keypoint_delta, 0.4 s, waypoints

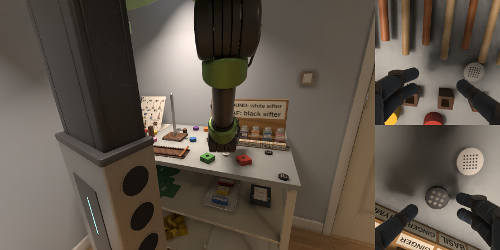R 230 430 935, 0 100 0, -98 0 -19, 51, tips 0 -35 146, 12 33 147, -12 34 146. L -433 406 1201, 1 100 0, -92 1 39, 51, tips 0 35 145, 12 -33 147, -12 -33 146. Base. Camera 478, -2 31 95, 100 6 0

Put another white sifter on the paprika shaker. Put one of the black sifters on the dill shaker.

R500500500t500500499i500500500m500500500 L440521526491500497503501505t500500500i500500500m500500500 B500500500
